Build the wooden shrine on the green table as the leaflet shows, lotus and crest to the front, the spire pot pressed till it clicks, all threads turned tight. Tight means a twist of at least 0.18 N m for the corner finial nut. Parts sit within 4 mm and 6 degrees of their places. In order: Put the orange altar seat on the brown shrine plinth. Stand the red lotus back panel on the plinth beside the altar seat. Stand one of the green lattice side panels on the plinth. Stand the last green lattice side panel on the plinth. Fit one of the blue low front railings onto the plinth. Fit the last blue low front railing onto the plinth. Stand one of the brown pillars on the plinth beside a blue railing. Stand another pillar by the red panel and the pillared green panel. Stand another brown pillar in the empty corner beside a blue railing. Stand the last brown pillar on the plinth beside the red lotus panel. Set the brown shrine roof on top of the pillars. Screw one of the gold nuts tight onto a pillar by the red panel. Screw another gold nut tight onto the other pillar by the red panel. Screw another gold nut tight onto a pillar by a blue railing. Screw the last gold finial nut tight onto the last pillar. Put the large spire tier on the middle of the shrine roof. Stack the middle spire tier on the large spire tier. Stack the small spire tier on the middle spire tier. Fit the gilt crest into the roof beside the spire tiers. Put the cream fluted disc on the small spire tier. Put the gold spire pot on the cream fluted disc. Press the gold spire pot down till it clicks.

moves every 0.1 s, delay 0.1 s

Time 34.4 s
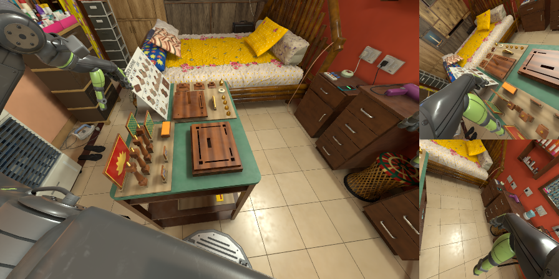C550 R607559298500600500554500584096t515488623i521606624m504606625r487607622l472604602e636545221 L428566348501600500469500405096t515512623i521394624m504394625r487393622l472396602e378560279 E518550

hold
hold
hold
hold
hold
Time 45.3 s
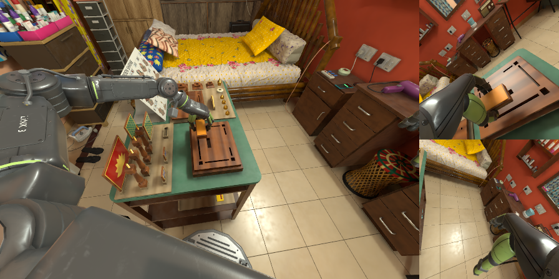C550 R606559298500600500554500584096t515488623i521606624m504606625r487607622l472604602e633544220 L493614360504600500401504483039t515481624i524428626m506427626r490458556l478458551e408546317 E518550

L510519494t502477495i499512498
L503516498t502476494i499512497
L499509500m500510497
L499503499t502477495
L499500499e502497501
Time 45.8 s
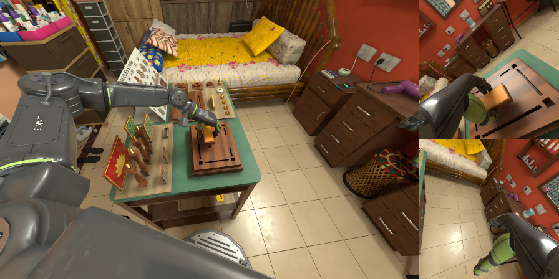C550 R606559298500600500554500584096t515488623i521606624m504606625r487607622l472604602e634544220 L499622358504600500401504483039t515481624i524428625m506427625r490457556l478458551e412549320 E518550

hold
Lt502478495
hold
Lt502480496i499511498m500509498
hold
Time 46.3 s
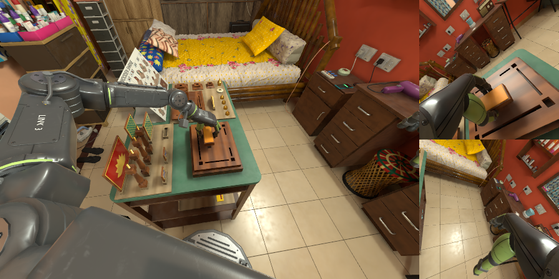C550 R606560298500600500554500584096t515488623i521606624m504606625r487607622l472604602e634545220 L498622358504600500401504483039t515481624i524428625m506427625r490457556l478458551e412548320 E518550

Li499510498
Lt502481496
L499499500t502482496m499508497
Lt502483496i498509498
L499499499t502483497m499507498
Lt502481496i499510498m500508498
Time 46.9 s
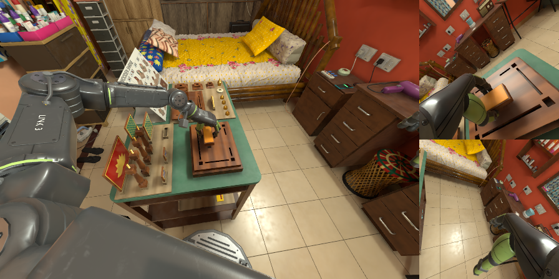C550 R606559298500600500554500584096t515488623i521606624m504606625r487607622l472604602e634545220 L498622358504600500401504483039t516482624i524428626m506427625r490457556l478458551e412549320 E518550

L500501498t502475494i499513497m500510497
L501506497501500500500
L502510496
L501510498501500499500t502476495
L500509499
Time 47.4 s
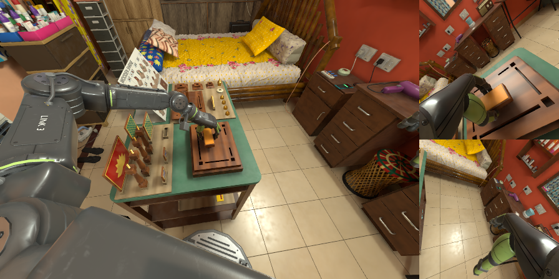C550 R606559298500600500554500584096t515488623i521606624m504606625r487607622l472604602e634545220 L499625357504600501401504483039t516481624i524428625m506428625r490457556l478458551e413550320 E518550

L500509499t502478495i499512498
L500506499t501479495i499511498m500509497
Lt501481496i499510498m500508498
L500500499t501483497
Lt501484497i499509498m499507498
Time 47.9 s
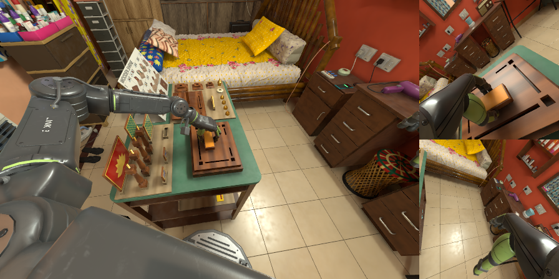C550 R606559298500600500554500584096t515488623i521606624m504606625r487607622l472604602e634545220 L499629357505600502402505483039t516481624i524428626m507427625r490457556l478458551e413552321 E518550

Lt501485497
L499500499i499508498m500506498
L499503499m500506498
L499505499t502481496i499509498m500507498
L500505499t502478495i499511498m499509497
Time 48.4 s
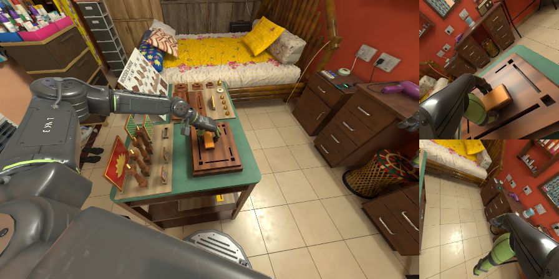C550 R606559298500600500554500584096t515488623i521606624m504606625r487607622l472604602e634545220 L499630357505600502402505483039t515482624i524428625m506427625r490457556l478458551e413552321 E518550

L500503499t502476494i499512498m499510497
L500501499
Lt502477495m500510497
Lt502478495
Lt502479495i498511497m500509497
Lt501489498i499505499m500504499
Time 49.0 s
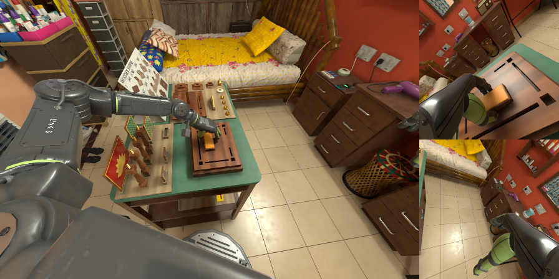C550 R606559298500600500554500584096t515488623i521606624m504606625r487607622l472604602e634545220 L499632357504600502402505483039t515481624i524428626m506428625r490457556l478458551e414553321 E518550

Lt500499500i501500500m499500500
L499499499t500502500i501498500m500498500
Lt500504500i500496500m500496500
L499494499t500507500i499491500m500492500r500501502l500501501
L499485499t500507500r500503503l501503503
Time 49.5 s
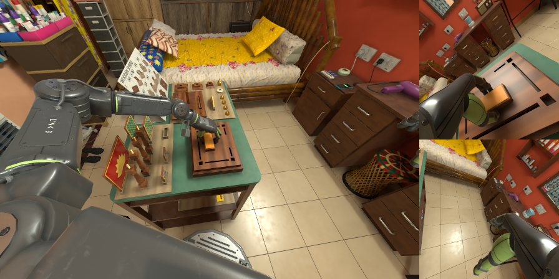C550 R606560298500600500554500584096t515488623i521606624m504606625r487607622l472604602e634545220 L499632357504600502402505483045t515484624i524425626m506424625r490457556l478458551e414553321 E518550

L498474499t500503500i500496500m500496500r500501505l501502505
L495466499t500499500r500501503e492482495
L490461497r500500502l500500502
L483460493500499501500r500500503l500500502
L473463489r500499504
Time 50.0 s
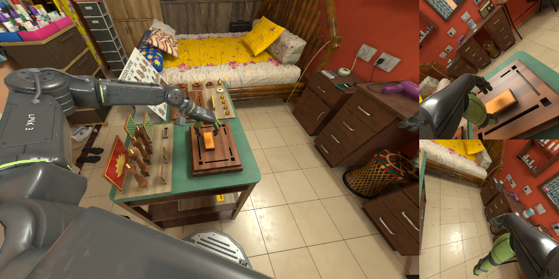C550 R606559298500600500554500584096t515488623i521606624m504606625r487607622l472604602e633545220 L497618357505600502402505483054t515488624i524419626m506419625r490459561l479461556e410546318 E518550

L464471486
L458479483r500500502l500500502
L454484481e464502466
L451487480499500501500r500501501
L452488480l501500501
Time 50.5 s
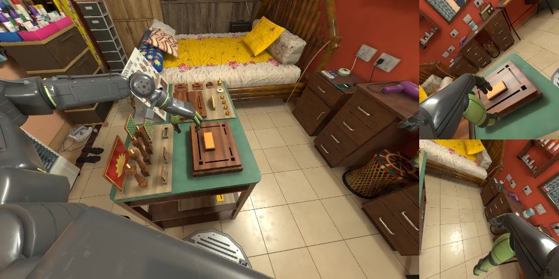C550 R606559298500600500554500584096t515488623i521606624m504606625r487607622l472604602e634545220 L476603348504600502402505483054t515488624i524419626m506419625r490459565l478461559e392544304 E518550

L452489480r500501501
L452489480499501501500
L452489480498501501500
L452488481
L452489481499500501500
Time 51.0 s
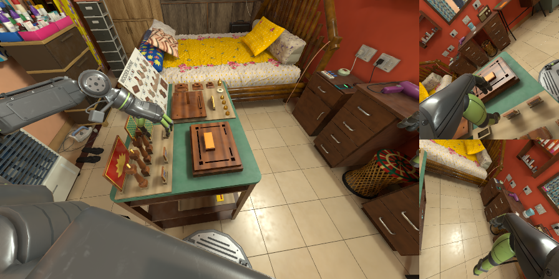C550 R607559298500600500554500584096t515488623i521606624m504606625r487607622l472604602e634545221 L450597337504600501401504483054t515488624i524419626m506419625r490460566l479461559e377551282 E518550

L452489481
L452488481499500501500e494519467
L452488481498500501500
L455492482
L457498483
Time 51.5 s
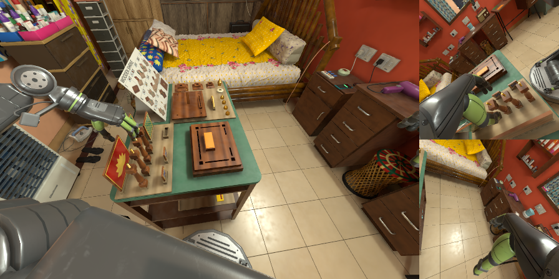C550 R607559298500600500554500584096t515488623i521606624m504606625r487607622l472604602e634545221 L428592328503600501401503483054t515488624i524419626m506419625r490460566l479461559e372561261 E518550

L465508486499500501500
L476519490
L488523495e501507490
L496520498
L499513500
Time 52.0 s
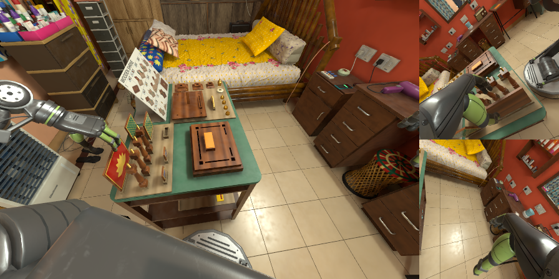C550 R607559298500600500554500584096t515488623i521606624m504606625r487607622l472604602e634545221 L412599321503600500401503483054t515488624i524419626m506419625r490460566l479461559e372566251 E518550

L500507500
hold
hold
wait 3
L502500501
hold
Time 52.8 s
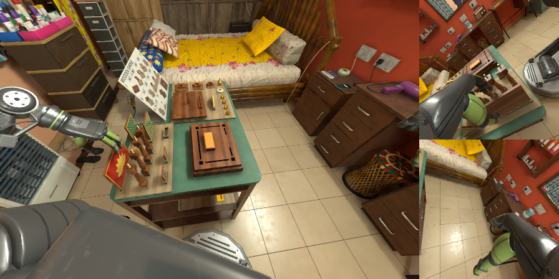C550 R607559298500600500554500584096t515488623i521606624m504606625r487607622l472604602e634545221 L411602321502600500401502483054t515488624i524419626m506419625r490460566l479461559e372566250 E518550

hold
hold
L502507501500501500500t500488500i500512500m500512500
L504516503501502500500
L503519503t500489500i500513500m500512500
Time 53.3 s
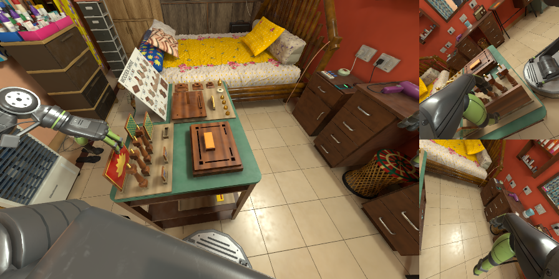C550 R607559298500600500554500584096t515488623i521606624m504606625r487607622l472604602e634545221 L412602321502600500401502483053t515487624i524419626m506419625r490460566l479461559e372566250 E518550

L502516501t500497500
L501509500t500497500m500504500
Lt500497500
Lt500499499i500502499
Lt500493499i499504499m500504499r500500499l500500499
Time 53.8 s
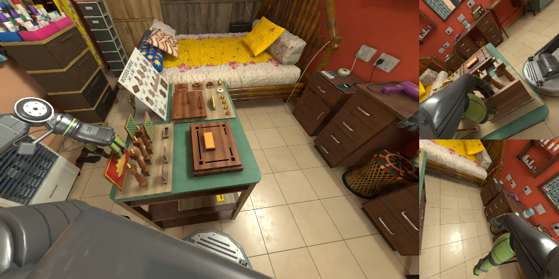C550 R607559298500600500554500584096t515488623i521606624m504606625r487607622l472604602e634545221 L413610322502600500401502485026t515475625i524434626m506434626r490460566l479461559e372566250 E518550

Lt500493500i498503500m498504500r499500500l500500501
Li498503500m498505500r499500500l500500501
Lt500494500i498503500m499505499r500500501l500500501
Lt501492500i499504500m500506499
Lt501492499i500504500m500506498
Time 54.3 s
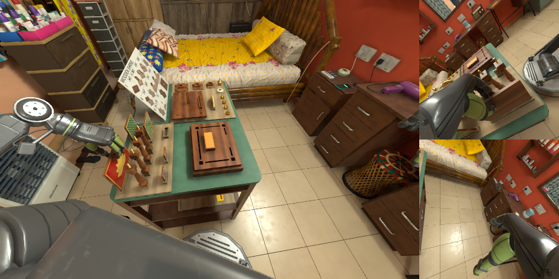C550 R607559298500600500554500584096t515488623i521606624m504606625r487607622l472604602e634545221 L413610322502600501401502484014t515467624i522438625m504439625r489460566l479461560e372566250 E518550

Lt501493499i500505499m500506498
Lt501492498i500506498m500506497
Lt501488497i499506498m500506497
Lt501487496i499506498m500507496
Lt500486495
Lt500485495
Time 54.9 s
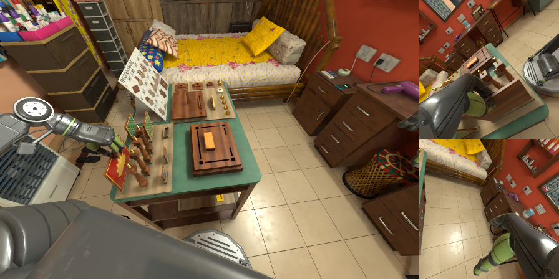C550 R607559298500600500554500584096t515488623i521606624m504606625r487607622l472604602e634545221 L413610322502600501401502485001t515460624i521444625m503444624r490460567l479461560e372566250 E518550

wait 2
L500488500
L500476500e500501501
L500467500e500500504
L500461500e500499507
L500457500e500496511
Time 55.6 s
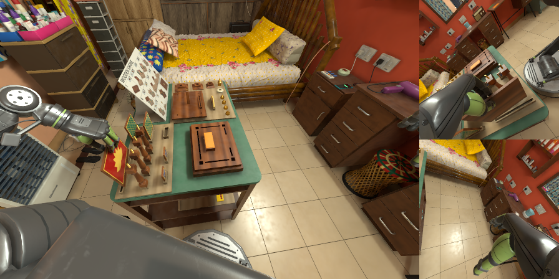C550 R607559298500600500554500584096t515488623i521606624m504606625r487607622l472604602e634545221 L412600322502600501401502485001t516460625i521443625m503445623r490460567l479461560e372566251 E518550

L500455500e500495513
L499454500500499501500
L500454500
L500453500
L502453500
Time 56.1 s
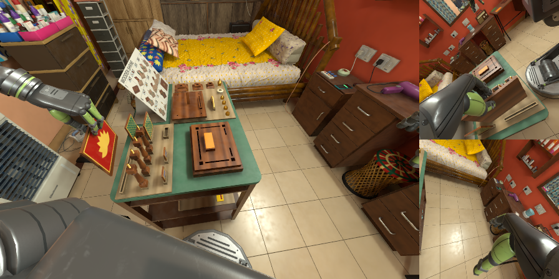C550 R607560298500600500554500584096t515488623i521606624m504606625r487607622l472604602e634545221 L412576322502600501401502484001t516460625i521443625m503444623r490460567l479461560e372563258 E518550

L507455503
L515458507
L529472513
L541488518
L547504520500501499500
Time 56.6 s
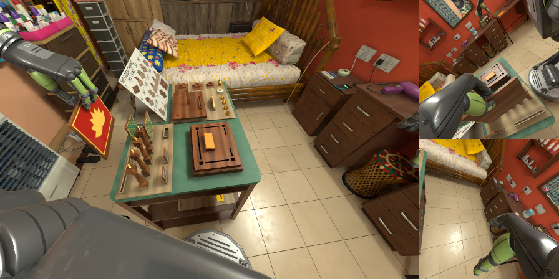C550 R607560298500600500554500584096t515488623i521606624m504606625r487607622l472604602e634545221 L421557326502600501401502485001t516460625i521443625m503445623r490460567l479461560e374554271 E518550

L547514520
L547519519501501499500
L546520519501501499500
L547521520501501498500
L546520520
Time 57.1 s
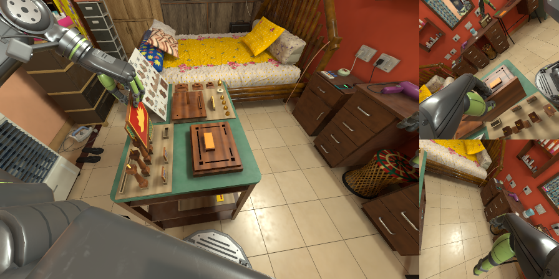C550 R607560298500600500554500584096t515488623i521606624m504606625r487607622l472604602e634545221 L446565338503600500401503486001t516460625i521443625m503445623r490460567l479461560e378548283 E518550

L547520520501501499500e517490528
L547520520501501499500e520488529
L546519520
L545519519501500499500
L543520518501501498500
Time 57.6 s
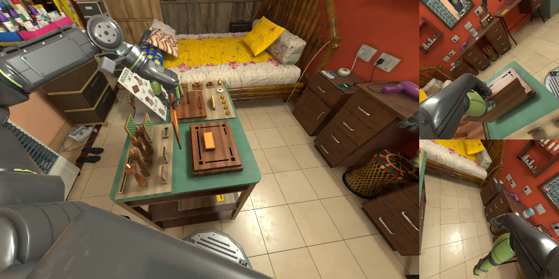C550 R607559298500600500554500584096t515488623i521606624m504606625r487607622l472604602e634545221 L471575349504600500401504488001t516460625i521443625m503445623r490460567l479461560e388542299 E518550

L537521516
L527523511
L516525507
L506523503
L501518500e500505501
